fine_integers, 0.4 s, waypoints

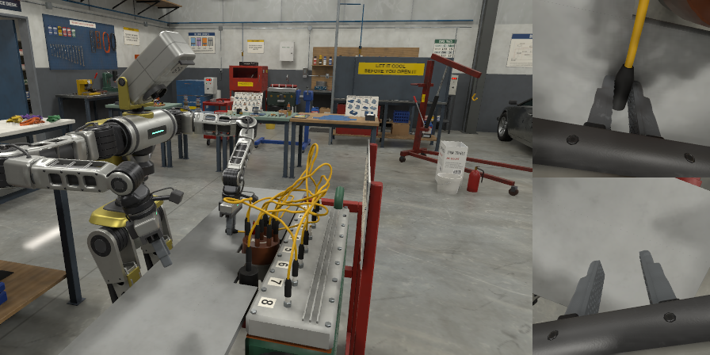R 391 -452 177, 28 19 -94, 56 -83 0, 40. L 355 65 12, -3 0 -100, -2 -100 0, 16. Base. Camera 830 -1159 610, -26 92 -28, 96 27 2
39116,-45218,17662,-28644,-8835,-5032,4018,35542,6472,1245,-31383,243,492,1642,0,0,0

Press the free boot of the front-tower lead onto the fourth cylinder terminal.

39114,-45219,17658,-28645,-8834,-5031,4018,35440,6673,3345,-31380,312,494,0,12,-6,-2
